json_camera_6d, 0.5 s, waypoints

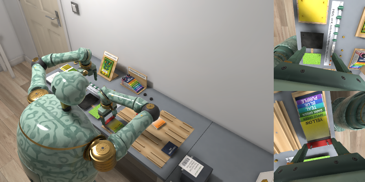R -171 173 1371, 1 75 67, -65 51 -56, 80. L -313 -62 1467, 0 74 67, 77 -43 47, 88. Base. Camera 1096, 0 -74 -67
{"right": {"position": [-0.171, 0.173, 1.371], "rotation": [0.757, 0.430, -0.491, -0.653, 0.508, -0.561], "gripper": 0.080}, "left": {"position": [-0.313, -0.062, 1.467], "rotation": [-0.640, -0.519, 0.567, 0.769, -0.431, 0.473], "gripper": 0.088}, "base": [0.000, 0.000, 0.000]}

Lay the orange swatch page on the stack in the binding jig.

{"right": {"position": [-0.171, 0.177, 1.374], "rotation": [0.757, 0.431, -0.491, -0.653, 0.509, -0.561], "gripper": 0.095}, "left": {"position": [-0.313, -0.062, 1.467], "rotation": [-0.640, -0.519, 0.567, 0.769, -0.431, 0.473], "gripper": 0.088}, "base": [0.000, 0.000, 0.000]}
